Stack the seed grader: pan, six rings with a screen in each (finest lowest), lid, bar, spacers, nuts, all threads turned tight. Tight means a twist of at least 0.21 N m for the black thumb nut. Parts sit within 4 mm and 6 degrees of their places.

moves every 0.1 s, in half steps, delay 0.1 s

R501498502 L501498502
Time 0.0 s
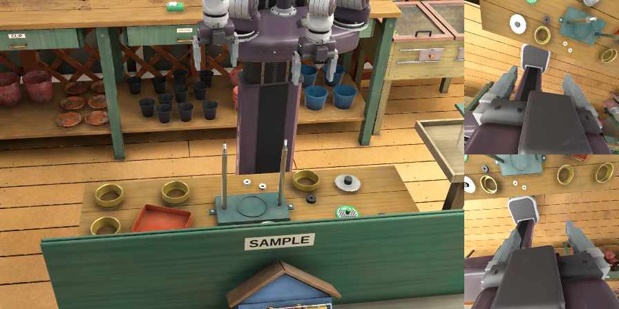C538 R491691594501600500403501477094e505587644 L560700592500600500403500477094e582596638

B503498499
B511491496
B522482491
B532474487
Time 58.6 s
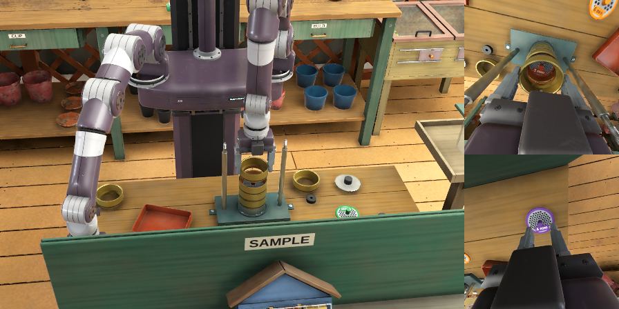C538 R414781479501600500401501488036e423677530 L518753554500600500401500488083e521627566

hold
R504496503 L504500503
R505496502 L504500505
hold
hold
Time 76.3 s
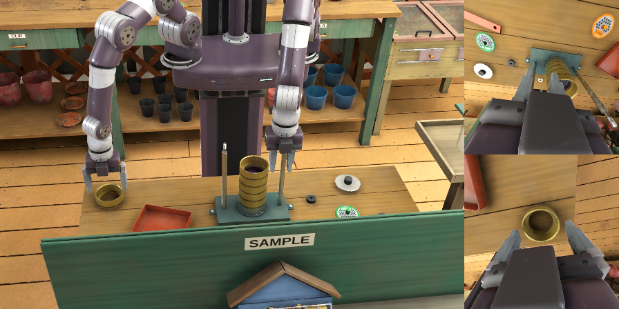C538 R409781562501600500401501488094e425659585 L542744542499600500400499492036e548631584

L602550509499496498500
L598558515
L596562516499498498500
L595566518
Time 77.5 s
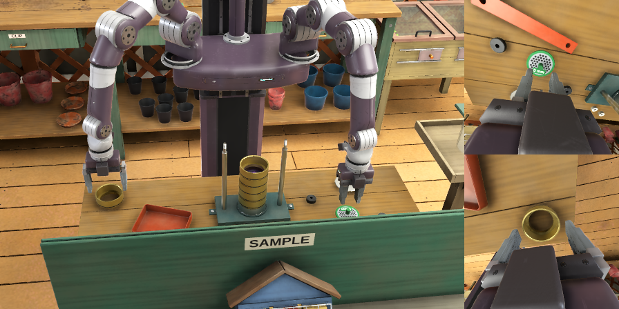C538 R409781562501600500401501488094e424659585 L592780550500600500401500488036e583658575

hold
hold
hold
hold
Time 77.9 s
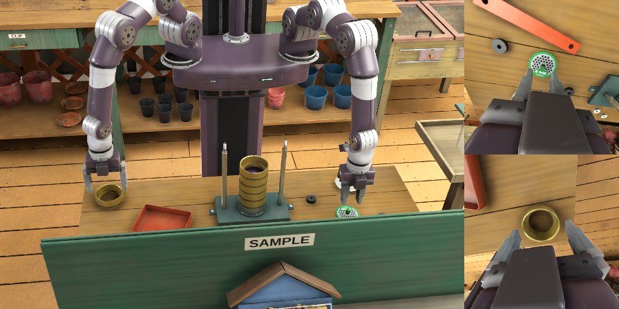C538 R409781562501600500401501488094e424659585 L592780550500600500401500488036e583658575

L498512501
L496526500
L496538502
L498540501
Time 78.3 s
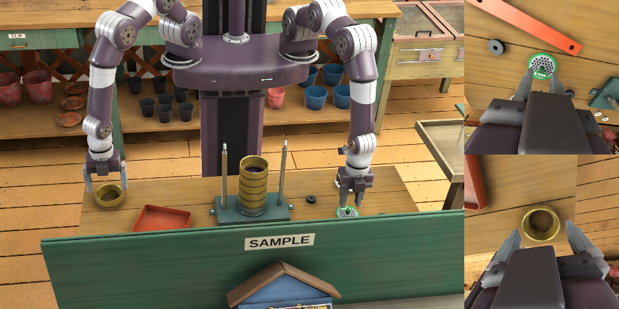C538 R409781562501600500401501488094e424659585 L591785550500600501401500488036e583662574

L501534502
L501524502
L501512502
hold
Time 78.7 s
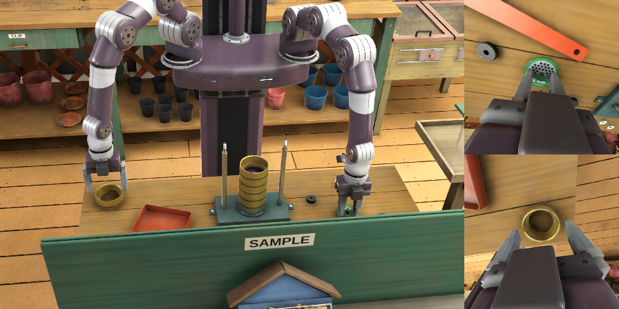C538 R409781562501600500401501488094e424659585 L591791550500600500401500488036e583668573

hold
L501498502500500500470
hold
hold
hold
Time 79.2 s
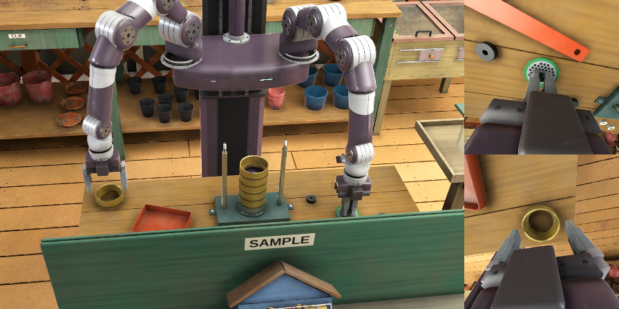C538 R409781562501600500401501488094e424659585 L591791550500600500401500488012e583668573

L501496502
L501482502
L498464501
L488438499
L476420496
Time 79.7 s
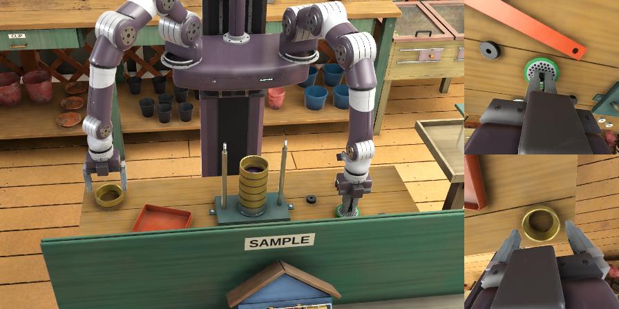C538 R409781562501600500401501488094e424659585 L591785550500600500401500488012e582661574

L455416490500502500500
L433420486
L421428483
L414432479501502502500
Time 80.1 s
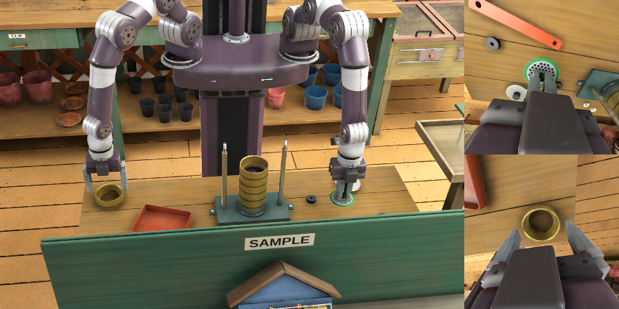C538 R409781562501600500401501488094e424659585 L580769547501600500401501489012e571646577

L415436481
L411436481
L409440482499502503500
L409442482
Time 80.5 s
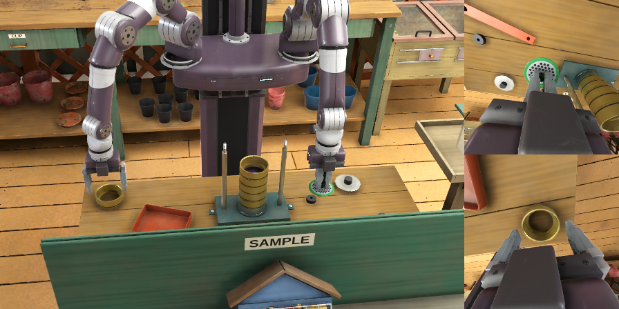C538 R409781562501600500401501488094e424659585 L562755542501600500400501490012e558637579

L406446485501500502500
L404452489
L400458499
L403464516501498502500
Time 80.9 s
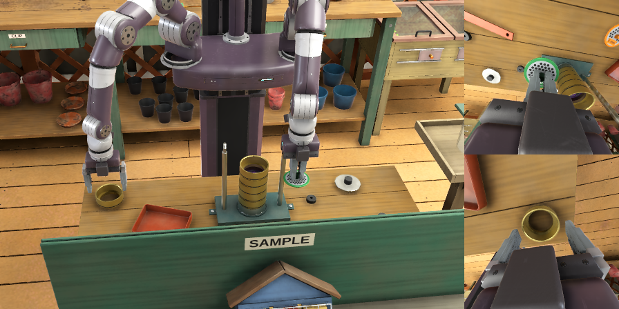C538 R409781562501600500401501488094e424659585 L542745539501600500400501490012e546632583

L408476540
L417486558499498503500
L431496564
L450502557501498502500
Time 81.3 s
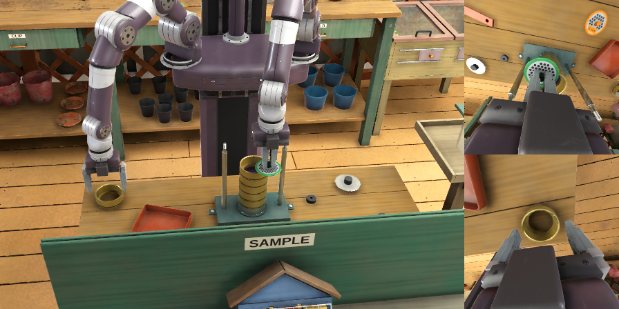C538 R409781562501600500401501488094e425659585 L524740548501600499401501489012e537627590

L472504538
L490502516
hold
hold
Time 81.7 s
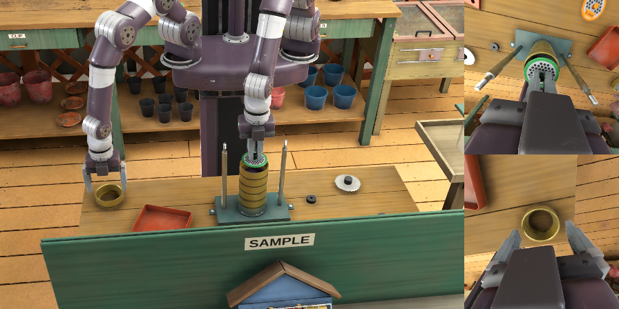C538 R409781562501600500401501488094e425659585 L518741554500600500401500488012e534627592

hold
hold
R504508503 L500512504
R506520504 L499528503
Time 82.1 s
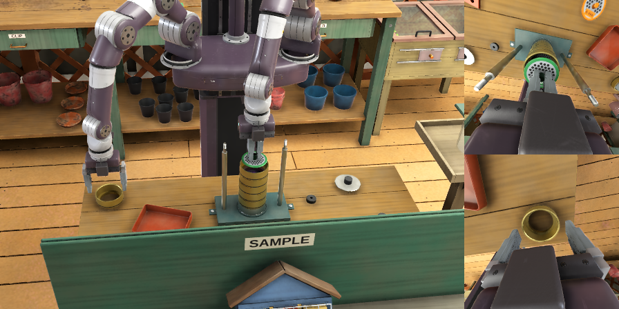C538 R409781562501600500401501488094e424659584 L518742554500600500401500488012e534627591

R504526505 L501538502
R502526504 L503540501
R501524502 L503532501
R503518501 L502522504
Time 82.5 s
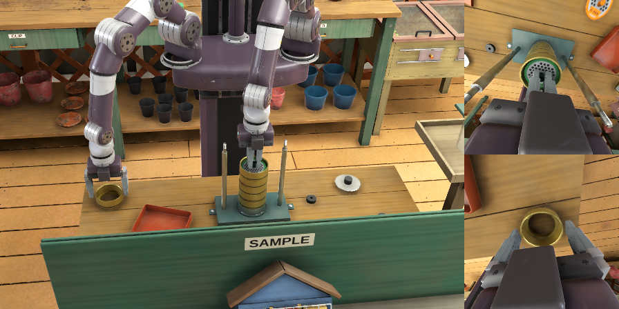C538 R409788562501600500401501488094e424664583 L518750554500600500401500488012e532633587

R503508501
hold
R501498502
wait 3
R501498502500500500479 L503502501500500500518
